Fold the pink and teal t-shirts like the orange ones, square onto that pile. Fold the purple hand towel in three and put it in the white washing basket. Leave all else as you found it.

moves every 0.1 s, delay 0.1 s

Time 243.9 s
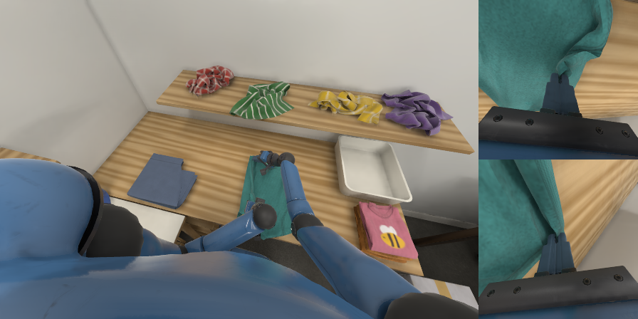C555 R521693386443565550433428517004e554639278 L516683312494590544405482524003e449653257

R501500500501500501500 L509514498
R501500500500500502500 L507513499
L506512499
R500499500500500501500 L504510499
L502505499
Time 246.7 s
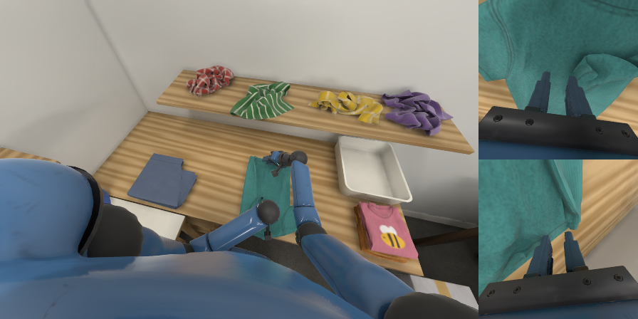C555 R537687379454575547423440520023e557643272 L531689309514594530403507525027e452653258

R520489483497500490500 L505485504499500495500
R512493489499500494500 L503490502
R504498496 L500497500500500499500
hold
L500500500
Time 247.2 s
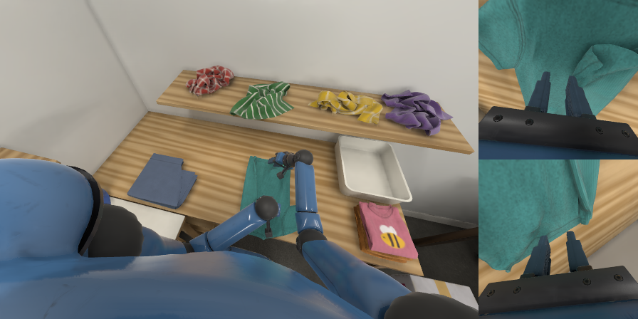C555 R544684373463581545416450521029e557645267 L532684310520593530404512525027e453653259

hold
hold
R483500509496499495494 L486500500498500500495
R468501517493498490500 L473500501496500500500
R463502520493498489500 L468501501496501500500
R465504518493499489495 L469501501496501501500
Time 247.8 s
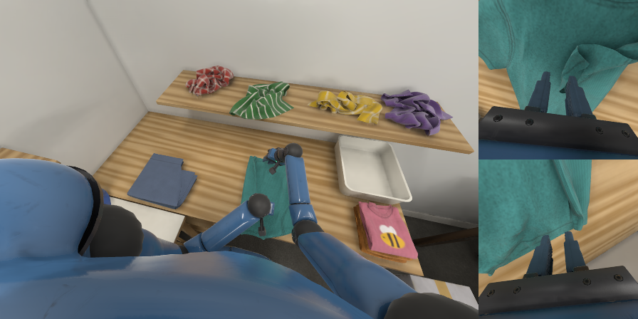C555 R535684378470587539412459523023e554642274 L525684310520594526404513525027e449653257

R469504517493499489500 L472501500496500501495
R473506516493498489495 L475503500495500500500
R475510515493499489500 L476510500494501499495
R478512513495500489496 L478515500494501499500
R486507507497500493500 L487511500496500499495
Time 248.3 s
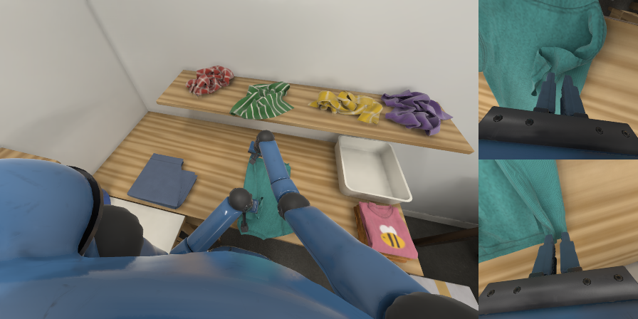C555 R519689387488596526405482525008e542628292 L510687311521596517404516525014e441653250

R496502501499500497500 L496504500
hold
hold
hold
hold
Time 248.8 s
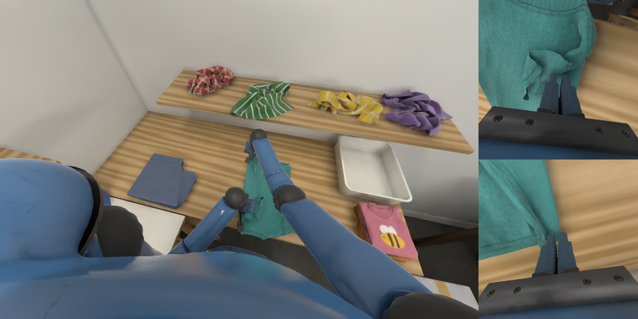C555 R517690388493597525404487525008e538623296 L508689311521597514405517524008e440652248

R498505501499499499500 L497506501
R498509502 L495511501499501500500
R499508501499500499500 L495511500
R501505500499500499500 L497508499499500500500
R503503499 L499504496
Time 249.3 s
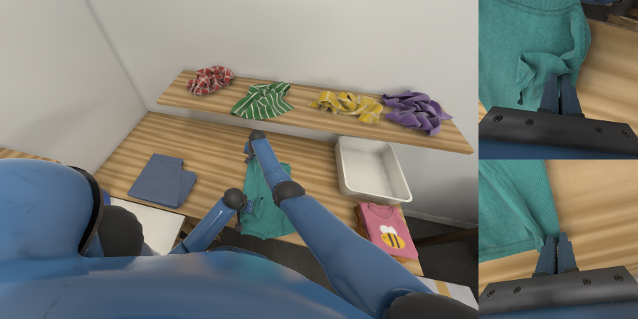C555 R516693389494597523404489524008e537619299 L506693311521597513405518525008e439652247

R506502498 L500502494
R511502497500500501500 L500501491
R514501496500500502500 L500500489
R515500496501500502500 L501500488
R516501496 L501500487
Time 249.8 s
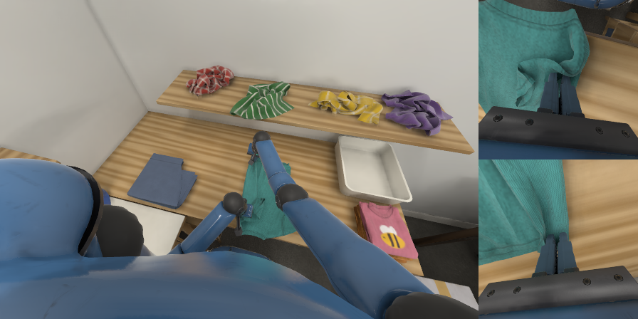C555 R522694387492597523404487524008e541624296 L506694306521597513405518525008e436651245

R514501496500500502500 L502500488
R511500497500500502500 L502501488
R510500498501500502500 L502501488
R509501498501500502500 L503500488
R510500497500500502500 L503500489
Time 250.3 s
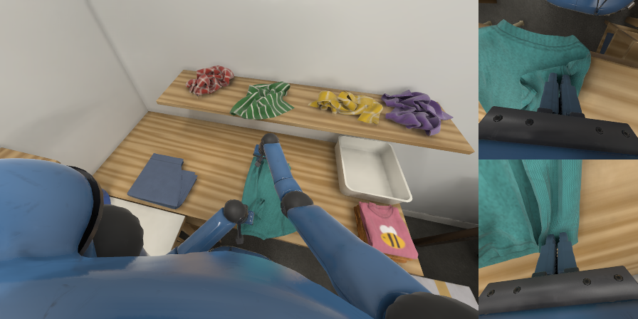C555 R528695385489596524404483524008e545627293 L507694300521597513405518524008e433651244

R511500497500500502500 L503500490
R512500497501500502500 L502500493
R513498497501500502500 L501498496
R516488492502501503500 L501489500501500500500
R518479487504501503503 L500481505
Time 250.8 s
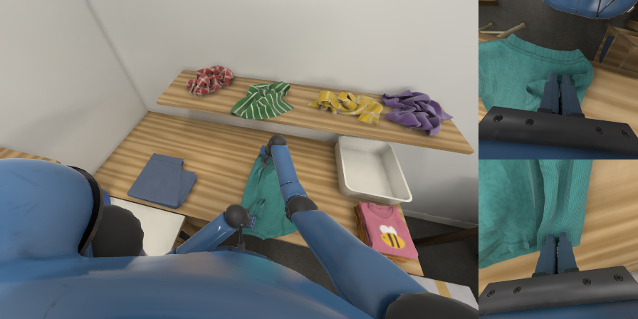C555 R536693383485595526406478524008e550632288 L509692296521597514405518525008e431650244

R518480485504501503500 L499485510501500500500
R516487485503500502505 L499494514
R514493485503500502500 L498499519
R512496487503501502500 L498499521
R506498492 L498499513
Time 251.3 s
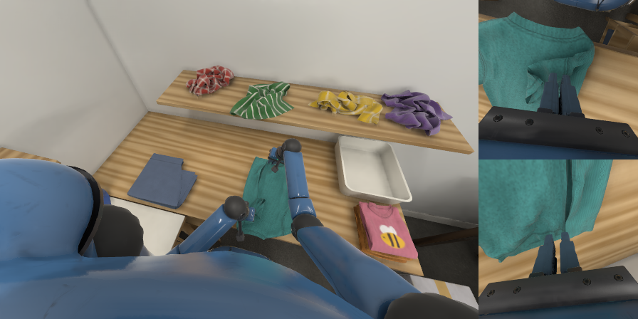C555 R544686375481592533407472524013e554641276 L508688305521597514405518525008e436652246

R502499497
L500500500
L500500500
hold
hold
R487502511497500494504
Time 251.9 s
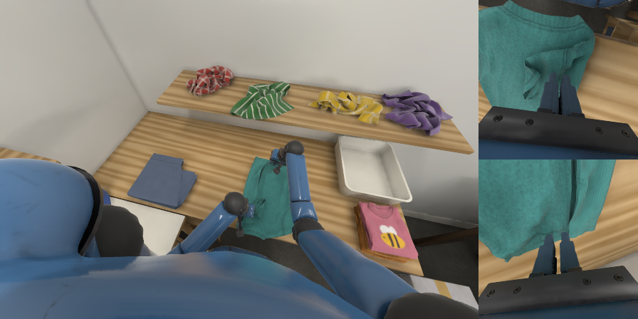C555 R545686374481592533407472524013e555641275 L508688306521597514405517525008e437652246

R474504520494500489508
R472505521493499487500
R478508517494499488500
R484510512496500491500
R490512507497500494500
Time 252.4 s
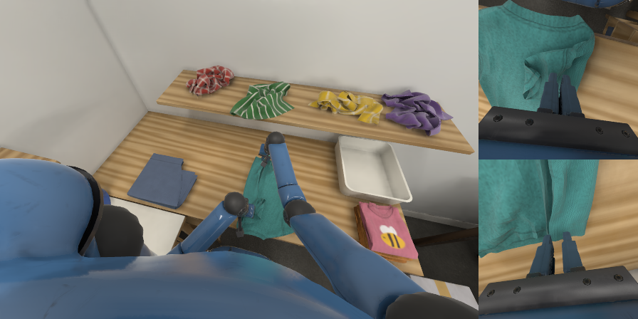C555 R534689383499597523403493525021e545629291 L508688306521597514405517525008e437652246

R494515504498500496500
R496516503499500496500
R497510502499500498500
hold
R500500500
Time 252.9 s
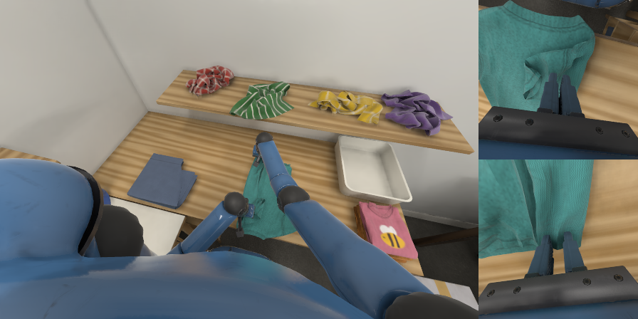C555 R531696385505598520403500525021e542623296 L508688306521597514405517525008e437652246

hold
hold
R500500500
R500501500
hold
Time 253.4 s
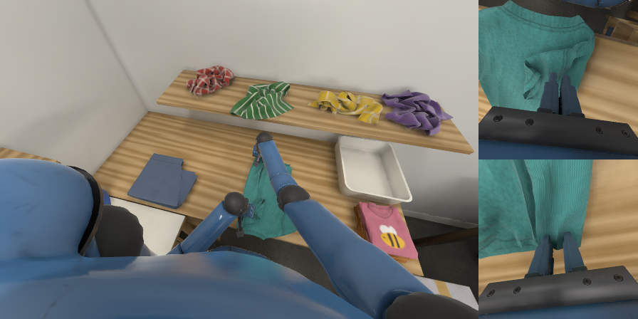C555 R531696385505598520403500525021e542623296 L508688306521597514405517525008e437652246

hold
hold
R500501500
R497501500
R495501501
R494501501
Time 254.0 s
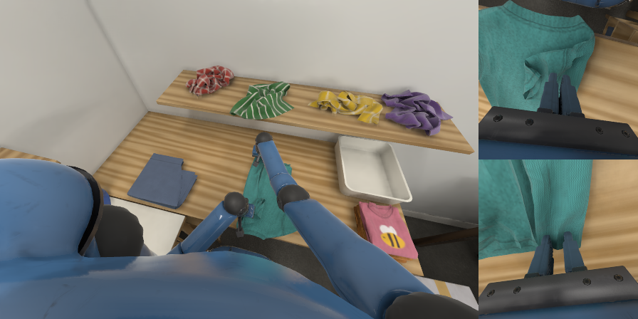C555 R530696386505598520403500525021e541623297 L508688306521597514405517525008e437652246

R494501501
R494501501
R494501500
R494501500
R494501501
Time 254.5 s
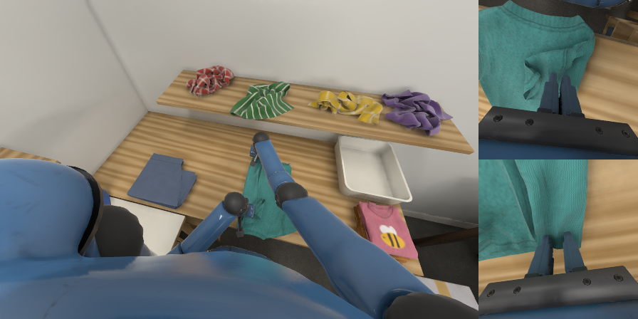C555 R527696386505598520403500525021e539621298 L508688306521597514405517525008e437652246

R494501501
R494501501
R494501501
R494501500
hold
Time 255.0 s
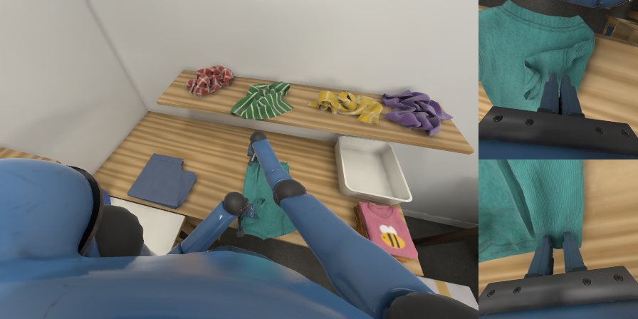C555 R523696387505598520403500525021e538619299 L508688306521597514405517525008e437652246

R499501500
hold
hold
R501493499501500501500 L501501500500500501500
R501486499 L502501501500500502500
R502485498502500502500 L502501501500500502500
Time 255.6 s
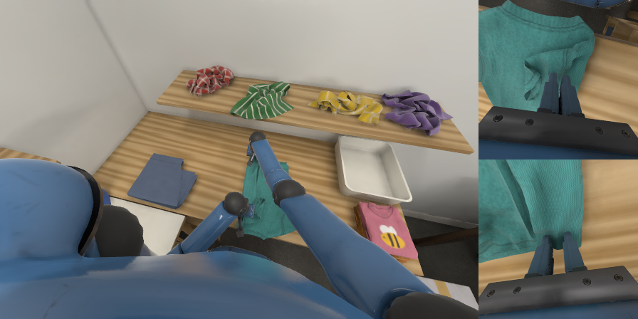C555 R523695386505598521403499525021e538620298 L508689306521597514405517525008e437652246

R504486497502500502503 L502501502501500502500
R509489491501500502500 L503502502501500502500
R514490487501500501505 L503502502501500502500
R522493480500500501500 L503503502500500503500
R529494474500500501500 L503503502500500503500
